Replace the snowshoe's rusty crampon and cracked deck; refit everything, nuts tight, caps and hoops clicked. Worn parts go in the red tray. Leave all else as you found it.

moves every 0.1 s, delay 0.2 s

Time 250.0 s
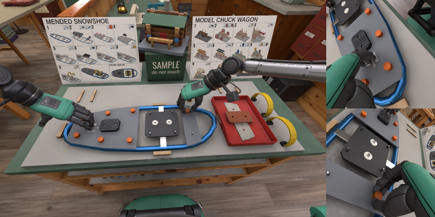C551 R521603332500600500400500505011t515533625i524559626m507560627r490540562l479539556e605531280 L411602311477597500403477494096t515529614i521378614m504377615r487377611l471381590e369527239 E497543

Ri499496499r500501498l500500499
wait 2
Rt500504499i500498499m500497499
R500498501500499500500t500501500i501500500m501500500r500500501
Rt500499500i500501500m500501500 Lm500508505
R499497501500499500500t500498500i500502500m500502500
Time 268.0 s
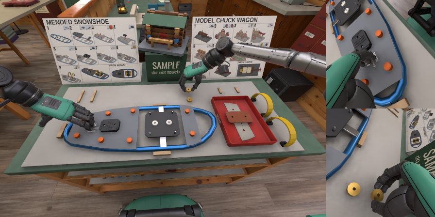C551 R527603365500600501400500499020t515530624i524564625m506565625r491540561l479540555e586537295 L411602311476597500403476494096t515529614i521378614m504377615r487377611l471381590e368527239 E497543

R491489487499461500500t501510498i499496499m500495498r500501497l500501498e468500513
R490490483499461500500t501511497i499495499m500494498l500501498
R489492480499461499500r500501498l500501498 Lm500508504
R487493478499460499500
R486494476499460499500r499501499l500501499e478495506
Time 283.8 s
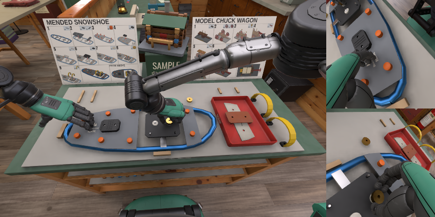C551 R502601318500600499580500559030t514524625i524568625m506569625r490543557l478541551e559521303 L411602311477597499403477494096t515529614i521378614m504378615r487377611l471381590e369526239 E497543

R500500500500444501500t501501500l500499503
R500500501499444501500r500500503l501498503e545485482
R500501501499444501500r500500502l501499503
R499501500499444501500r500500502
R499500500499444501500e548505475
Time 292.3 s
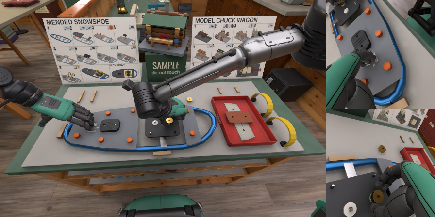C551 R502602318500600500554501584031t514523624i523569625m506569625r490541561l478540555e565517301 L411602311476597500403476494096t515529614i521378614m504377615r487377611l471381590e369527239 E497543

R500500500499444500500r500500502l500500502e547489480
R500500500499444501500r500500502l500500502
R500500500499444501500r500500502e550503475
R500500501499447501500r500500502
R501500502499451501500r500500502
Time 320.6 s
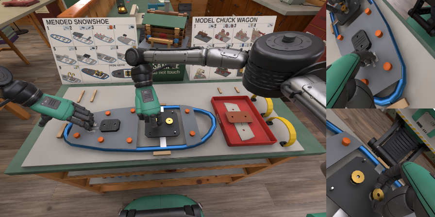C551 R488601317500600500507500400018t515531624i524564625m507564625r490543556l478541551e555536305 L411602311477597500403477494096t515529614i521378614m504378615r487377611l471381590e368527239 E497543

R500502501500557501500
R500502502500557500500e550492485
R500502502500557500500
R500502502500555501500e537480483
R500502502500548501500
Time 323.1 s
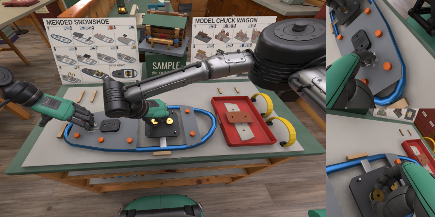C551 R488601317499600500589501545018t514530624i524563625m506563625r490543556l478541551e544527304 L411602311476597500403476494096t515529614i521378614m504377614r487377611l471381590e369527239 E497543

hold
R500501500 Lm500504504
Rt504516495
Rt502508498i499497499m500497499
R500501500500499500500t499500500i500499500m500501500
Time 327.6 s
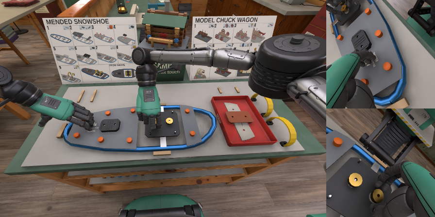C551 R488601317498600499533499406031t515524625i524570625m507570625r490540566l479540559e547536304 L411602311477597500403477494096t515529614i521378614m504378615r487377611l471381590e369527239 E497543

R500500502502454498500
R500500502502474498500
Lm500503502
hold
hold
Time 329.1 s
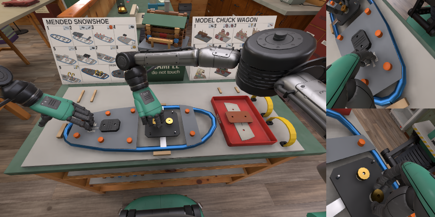C551 R489601317500600500536500407020t515529624i524563625m506564625r490540566l479540559e548535305 L411602311476597500403476494096t515529614i521378614m504378615r487377611l471381590e368527239 E497543

R499501501500556501500t502518495i498490497m500491497r500500497
R499501501500556501500t501514496i498492498m500493497r500500497l501501498e550498492
R499501501500556500500t501515495i498492497r500500497l500500498 Lm500503503
R499501502500556500500t501518495i498490497m500491497r500500497l500500498e547491486
R499501502500556500500t501520493i498489496m500490496l500500498
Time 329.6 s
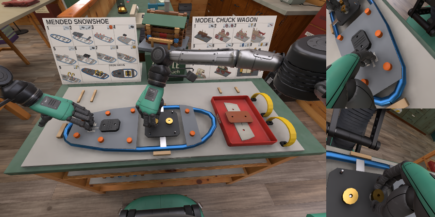C551 R488601317500600500441500419018t516530624i524562625m506563625r490540561l479540555e571535302 L411602311476597500403476494096t515529614i521378614m504378615r487377611l471381590e368527239 E497543

R499501502500555501500t501521493r500501497l500501498e535478484
R499501502500548501500l500501498
R500501503501541501500e510464490
R500501503501536500500t500521493r499501499l500501499
R500501503500532500500
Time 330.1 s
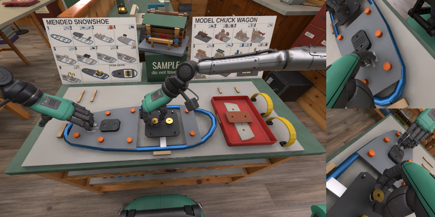C551 R488601317500600500400500495017t516530624i524562625m506563625r491541557l479541552e586523295 L411602311476597500403476494096t515529614i521378614m504378615r487377611l471381590e368527239 E497543

R500501503500529500500e489467496
R500501503500527499500r500501499l500500499e496491499
R500501502500526499500e506515502
R500502502499533499500t500518494i498491497m500492496r500501499e511535504
R500502502500544499500t501520493i498490497m500490496 Lm501503503
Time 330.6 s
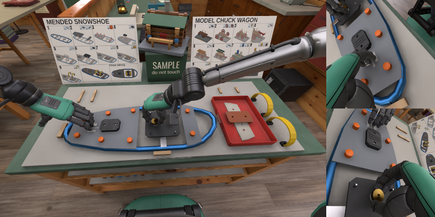C551 R488601316500600499410500545017t515530624i524562625m506563625r490542556l478542551e584513293 L411602311477597500403477494096t515529614i521378614m504377615r487377611l471381590e369527239 E497543

R500502503501553499500t501517494i498491497m500491496r500501500
R500501503501557499500t501519494i497490497m499490497
R500501503501558499500t501521493i497489496m499490496
R500501503501557499500e451512518
R501501502501557499500i498490497e448506514 Lm500504502
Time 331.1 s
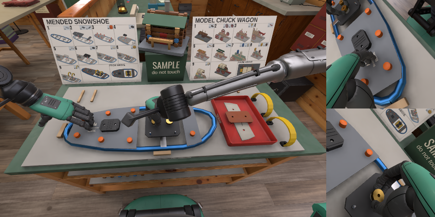C551 R488601317499600499479501598018t514530624i524562625m506562625r490543556l478542551e576526300 L411602311477597500403477494096t515529614i521378614m504377615r487377611l471381590e369527239 E497543

R501501502500557498500e449508510
R501500501500557498500
R501501501499556498500e458509503
R501501501499556499500e460494500
R501500500500557499500e463481497
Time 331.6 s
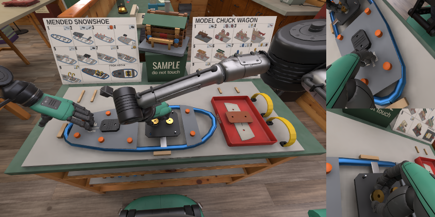C551 R488601317499600500571501571018t514529624i524561625m506562625r490543556l478542551e552532305 L411602311477597500403477494096t515529614i521378614m504377614r487377611l471381590e369527239 E497543

R501499500500545499500e472481496 Lm500504503
R500499500499524499500
Lm500504504
hold
hold
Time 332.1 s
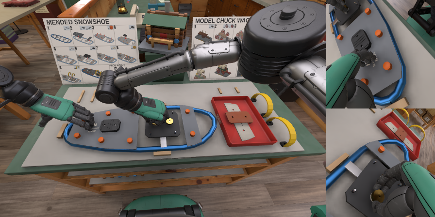C551 R488601317500600500599500517018t513529624i524561625m506563625r490543556l478542551e541526304 L411602311477597500403477494096t515529614i521378614m504377614r487377611l471381590e369527239 E497543

R500500500499499500500t501512497i499495499m500495499 Lm500504503
R500500500500498500500t500499500i500499500m500499500
Ri500501500m500501500
R500500500499495500500t500499500i500502500m500502500
R500500500499478500500t500499500i500502500
R500501501499459500500t500498500i500503500m500503500e512483499
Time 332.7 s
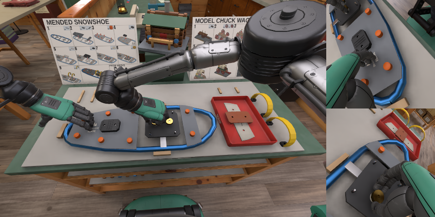C551 R488601317500600500598500519021t513527624i524563625m505564626r490543556l478542551e541526304 L411602311477597500403477494096t515529614i521378614m504378615r487377611l471381590e369527239 E497543

R500500500500448500500t500496500i500506500m500505500r500498503l500499503
R500500500500445500500t501496500r500497504
R500500501500444500500t501497500m501503500r500498506l501498506e533481496
R500501501499444500500t501500500l501499503
R500500501499444500500e542484491
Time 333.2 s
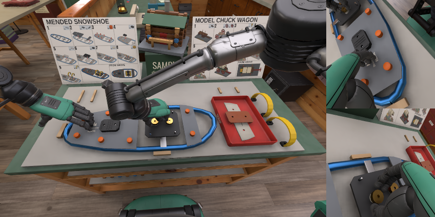C551 R489601317500600500556500583032t514523624i524569626m506569626r490541559l478541553e553516303 L411602311477597500403477494096t515529614i521378614m504378615r487377611l471381590e369527239 E497543

R500500500499444501500r500500502l500500502
R500500500500444501500t500501500r500500502e548491486 Lm499503503
R500500501500444501500r500500502e542491484
R500500501499444501500r500500502l500500502
R500501501499447501500r500500502e513480486
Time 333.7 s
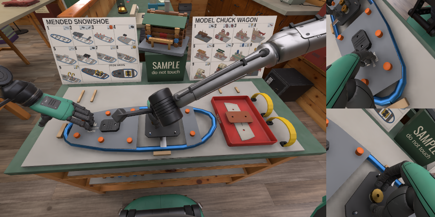C550 R488602317501600500461500592032t515523624i524570626m506570626r490540564l478540558e574510297 L411602311477597499403477494096t515529614i521378614m504378615r487377611l471381590e369527239 E497543

R499499503500462502500 Lm500503502
R499498504500479502500l501500501
R499499503499488501500
R499499502499490500500
R499499501500491500500
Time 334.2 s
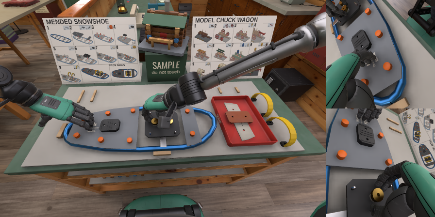C551 R489601317500600500411500547031t515524624i524570626m506570626r490541566l479539560e575500292 L411602311477597500403477494096t515529614i521378614m504377615r487377611l471381590e369527239 E497543

R500499503501491500500e484485496
R500500503500491500500
R499501501500490500500e519521506
R500502498499489500500
R500501500499489500500 Lm500504503
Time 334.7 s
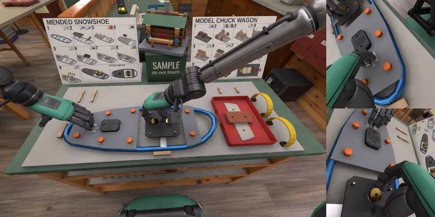C551 R489601318500600500405500531031t515524624i524570626m506570626r490541566l479539560e573499292 L411602311477597500403477494096t515529614i521378614m504377614r487377611l471381590e369527239 E497543

R499500501499488500500
R498501499500479500500e525551505
R499501499500468500500e521563506
R501501501500461500500e508563507
R500501501499453500500
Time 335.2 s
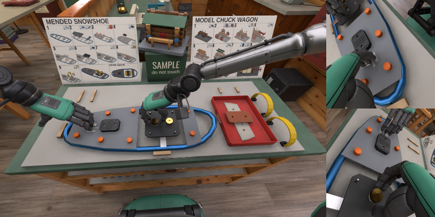C551 R488601317500600500400500503031t515524624i524570626m506570626r490541566l479539560e585522295 L411602311477597500403477494096t515529614i521378614m504377615r487377611l471381590e369527239 E497543

R499501501499447500500 Lm500503503
R498499500500444501500e459516517
R498500500500443501500
R498500500500443500500e448503514
R499500500500443499500
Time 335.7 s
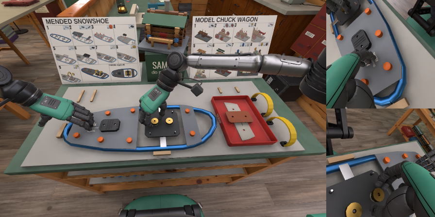C551 R489601317499600500434499425031t515524624i524570626m506570626r490541566l479539560e572537301 L411602311477597500403477494096t515529614i521378614m504377615r487377611l471381590e369527239 E497543

R499500501501444499500e448493507
R499500501501444499500e451489503 Lm500503503
R499499502501443499500
R499499501502443499500e464490499
R499500501502443499500
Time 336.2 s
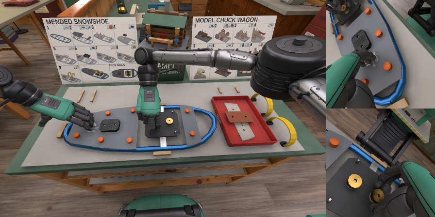C551 R489601317498600498527499404031t515524624i524570626m506570626r490541566l479539560e548536304 L411602311477597500403477494096t515529614i521378614m504377615r487377611l471381590e369527239 E497543

R500500502502448499500e481487498
R500500502501468498500
R500499502501488499500
R500500502501498499500
Lm500504503
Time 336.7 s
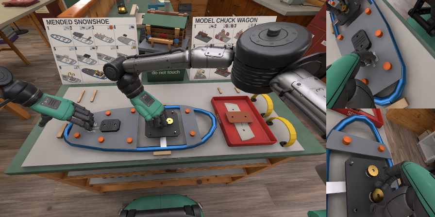C551 R488601317499600498587500451031t515524624i524570626m506570626r490541566l479539560e540532304 L411602311477597500403477494096t515529614i521378614m504377615r487377611l471381590e369527239 E497543

Rt500503500i500496500m500496500
Rt500505500i500494500m500494500
R500500500500501500500m500494500
R500501500500502500500t500505500i500494500m500494500
R500501500500507500500t500502500i500494500m500499499
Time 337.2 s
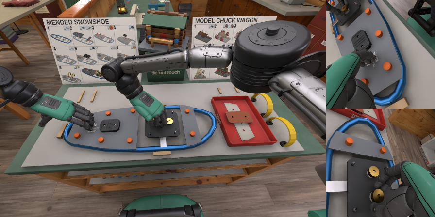C551 R489601317500600499587500451024t515527624i524565626m506566626r490541566l479539560e540532304 L411602311477597500403477494096t515529614i521378614m504378615r487377611l471381590e369527239 E497543

R499501501500524500500t500501500i499499500m500498499
R499501501500542500500t501510497i499496498m500494497r500500499l500500499e512509502
R499501501500552500500t502517495i498492497m499491497r500500497l500500497
R499501500500555500500t503523492i498488495m499488495e529506502
R499500500500556500500r500500497l501500497
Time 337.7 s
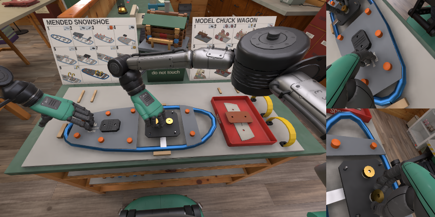C551 R489601317500600500560500420019t514529624i524563626m507564625r490541566l479539559e545535304 L411602311477597500403477494096t515529614i521378614m504378615r487377611l471381590e369527239 E497543

R499500501500556500500i497488496m500489496r500500497l501501498e543502498 Lm499503503
R499500501500556501500t502518494i498490497m500491497l501501498
R499500501500556501500t501515496i498491498m500493498r500500497l500500498e551498492
R500501501500556500500t501516495i498490497m500492497l500500498
R500501501500556500500t501515495r500500497l500500498e549491485
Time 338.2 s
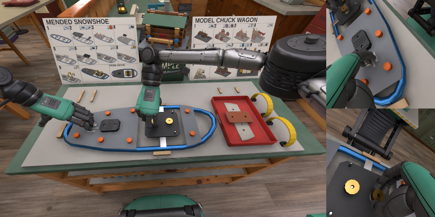C551 R488601317500600500466500406018t515530624i525563625m506562625r490540561l479540555e566536303 L411602311477597500403477494096t515529614i521378614m504378615r487377611l471381590e368527239 E497543

R500501502500557500500t501518495i498490497r500501497l500500498
R500501502500555500500t502520493i498489496m499490496l500501498e534478484
R500501502500547501500t502522493i497488496
R500501503501539500500i497488496r499501499l500501499e508462491
R500501503501536500500m500490496l500501499
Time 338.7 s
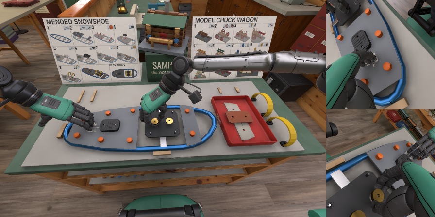C551 R488601317500600499403500476017t515530624i525562625m506562625r490541557l479541552e586528296 L411602311477597500403477494096t515529614i521378614m503378615r487377611l471381590e368527239 E497543

R500500503501532500500r499501499 Lm500503502
R501501503500528500500e491470496
R500501502499526499500e500495499 Lm501503502
R500501502500526499500e509518502
R500502501500534499500t500518494i498489496m500492497r500501500e511538504
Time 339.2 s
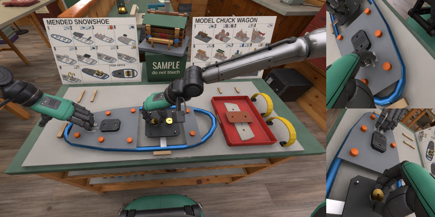C551 R488601317499600499405500533017t516530624i524563625m506562625r490542556l478542551e584512293 L411602311477597500403477494096t515529614i521378614m503377615r487377611l471381590e369527239 E497543

R500502502500546499500t500521493i498488496m500491497
R500501502500554499500m500490496
R500501502501557499500
R500501502501557499500t501522492e456513519 Lm500504503
R500501502501557499500
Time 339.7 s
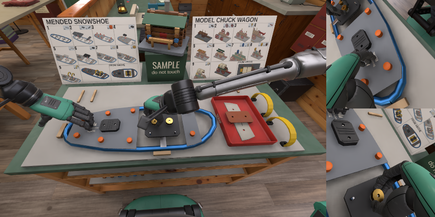C551 R488601317499600499452501588017t515530624i525562625m506562625r490543556l478542551e580526298 L411602311476597500403476494096t515529614i521378614m504377614r487377611l471381590e369527239 E497543

R500501502500557499500e447507514
R501501501500557498500
R501500501500557498500e454514506 Lm500504504
R500501501499556499500e457506502
R500500501499556499500e459486499
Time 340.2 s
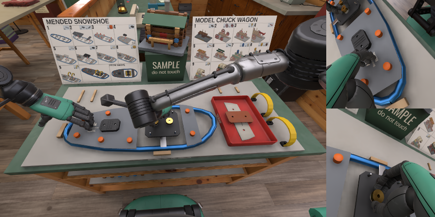C551 R488601317499600500549500587017t514529624i524561625m506562625r490543556l478542551e556532304 L411602311477597500403477494096t515529614i521378614m504377614r487377611l471381590e369527239 E497543

R501500500500556499500e462476497 Lm500504503
R500499500500543499500e472479496
R500499501499522500500
R500499501499506500500t504523492
hold
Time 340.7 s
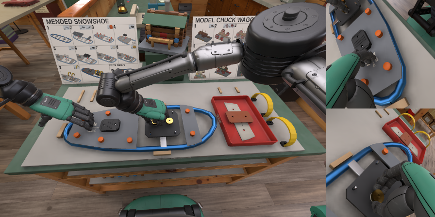C551 R489601317500600500598500519017t513529624i524561625m506562625r490543556l478542551e541525303 L411602311477597500403477494096t515529614i521378614m504377615r487377611l471381590e369527239 E497543

Rt505522493m500491497 Lm500504503
Rt502511497i499495498m500496498
R500500501499499500500t499500500i500501500m500500499
R500500501500498500500t499499500m500501500
R500500500500498500500t499499500i500501500m500502500
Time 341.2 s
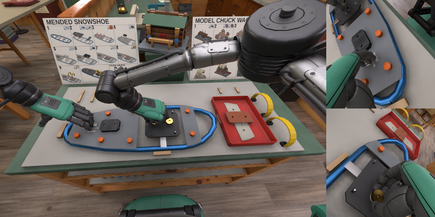C551 R489602317500600500598500518019t513528624i525562625m506563625r490543556l478542551e541525303 L411602311477597500403477494096t515529614i521378614m504378615r487377611l471381590e369527239 E497543

R500500500500486500500t500499500i500502500m500502500
R500500501499466500500t500498500i500503500m500503500e510485499
R500500501500451500500t501495500i500506500m500505500r500500503l500499501
R500500500500446500500t502495500i499505500r500499504l501498505 Lm499504502
R500500500499444500500r501496505l500498504
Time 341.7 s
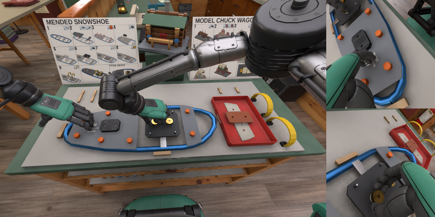C551 R489602317500600500583500556027t513524624i525566625m506567625r490543557l478542551e545521303 L411602311477597500403477494096t515529614i521378614m504378615r487377611l471381590e369527239 E497543

R500501501499444500500t501501500r500498505l501498506e541491497
R500501501500444501500i500501500r500500504
R500501500500444501500r500501503l501500504
R500499500499444501500t500501500r500500502l500500502e549491487
R500500501499444501500r500500502 Lm500504503
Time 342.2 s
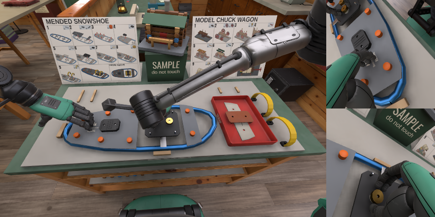C551 R489601317500600500497500600032t515523624i524570625m506570625r490541564l479539559e565515300 L411602310477597499403477494096t515529614i521378614m504378614r487377611l471381590e369527239 E497543

R500500501499445501500e538489483
R500501501499446501500r500500501 Lm500504504
R499499502500454501500e504477489
R499498503500468502500 Lm500503504
R499499503499479501500
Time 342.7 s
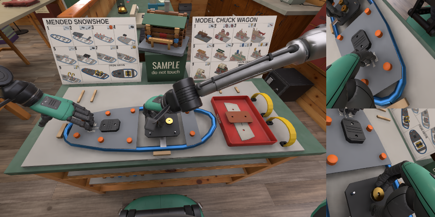C551 R488602316501600500417501556031t515523624i524570625m506570625r490540566l478539560e579508293 L411602311476597500403476494096t515529614i521378614m504378615r487377611l471381590e368527239 E497543

R500500503499484501500e486482497
R499499503500484501500e498498500
R499500502500484500500
R499501500500482500500 Lm500504502
R499502500500475500500e531558506
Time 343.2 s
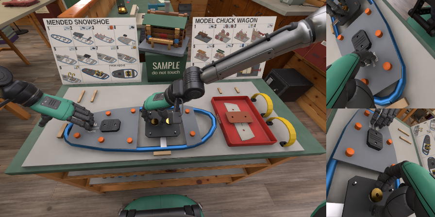C550 R488602317500600500403500526031t515523624i524570625m506570625r490540566l478539560e577504293 L411602311477597500403477494096t515529614i521378614m504377615r487377611l471381590e369527239 E497543

R500501500500468500500e524567506
R500501500499463500500e510562506
R500500500499455500500
R499500500500448501500
R498500501500444501500
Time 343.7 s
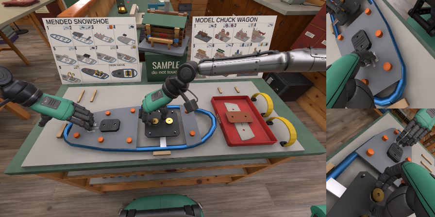C551 R489601317500600499405500469031t515523624i524570625m506570625r490540566l478539560e584532296 L411602311477597500403477494096t515529614i521378614m504378615r487377611l471381590e368527239 E497543

R498501501500444500500e453511517 Lm500503503
R498500500500443499500
R499500500500443499500e447499511
R499500501501443499500
R499500502501444499500e451490504
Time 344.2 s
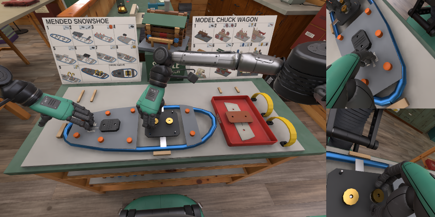C551 R489601317499600499474499403031t515523624i524570625m506570625r490540566l478539560e563538303 L411602311477597500403477494096t515529614i521378614m504378615r487377611l471381590e369527239 E497543

R499500501501444499500
R499500502501443499500e463488499
R500500502502443499500
R500500502502446499500e480485497
R500500501502463499500
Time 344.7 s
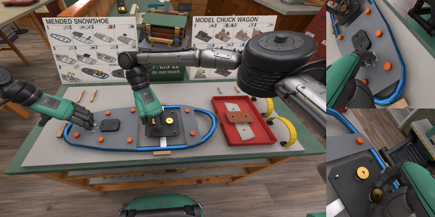C551 R489601317498600498567500426031t515523624i524570625m506570625r490540566l478539560e543534304 L411602311477597500403477494096t515529614i521378614m504377615r487377611l471381590e369527239 E497543

hold
R500501502501497499500
hold
hold
Rt500503500i500498500m500498500
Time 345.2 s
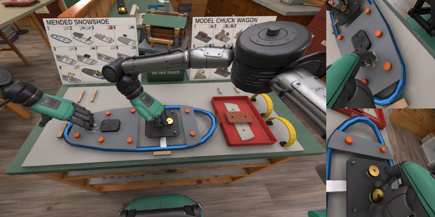C551 R488602317499600499587500452031t515523624i524570625m506570625r490540566l478539560e540532304 L411602311477597500403477494096t515529614i521378614m504378615r487377611l471381590e369527239 E497543

R500500501500501500500t500505500i500495500m500495500
Rt500505500
R499500501500505500500t500505500i500495500m500495500
R499500500500522499500t500505500i500495500m500498500
R499500500500541500500t500499500i500497500m500500499
R500501501500552500500t501508498i499496499m500496498r500500499l500500499e521509502
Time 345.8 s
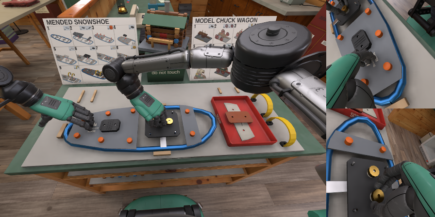C551 R488602317499600500584500446022t515529625i524565626m506565626r490540566l478539560e541533304 L411602311477597500403477494096t515529614i521378614m504377615r487377611l471381590e369527239 E497543

R500501501500556500500t503517494i498493497m500492497r500500497l501500497
R500500501500556500500t504524491i498490496m500489496e535504501 Lm499503502
R499500500500556500500t504522492r500500497l501501497
R499500500500556501500i498490497m499489496r500500497l501501497e547500496
R499500500500556501500
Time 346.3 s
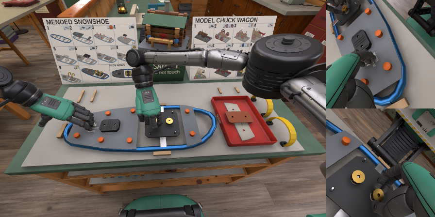C551 R489602317500600500507500400018t515531624i524563625m506564625r490540563l479539557e556537304 L411602311477597499403477494096t515529614i521378614m504378615r487377611l471381590e369527239 E497543

R499500501500556501500t501515495i499493498m500493497r500500497l500500498e551495489
R499501501500557500500t500515496m500493498l500500498
R499501501500557500500r500501497l500500498e544487484 Lm500503503
R499500502500555501500t501518495i498492498m500492497l500501498
R499500502500548501500t501521493i498491497m500491496r500501498e523474487
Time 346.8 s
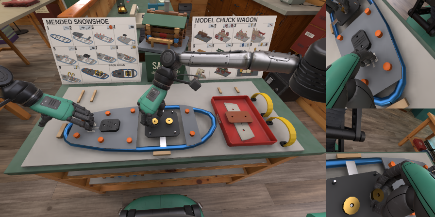C551 R488601317501600500420501441019t516530624i524563625m506563625r490540559l479540553e580533298 L411602311477597499403477494096t515529614i521378614m504378615r487377611l471381590e368527239 E497543

R499501502500540501500t502523492i498490497m500490496e509463491 Lm500503503
R499501503500536500500r499501499l500501499
R500500503500533500500m499490496r499501499
R500500503500529500500e492475497
R499501502500527500500e503500499
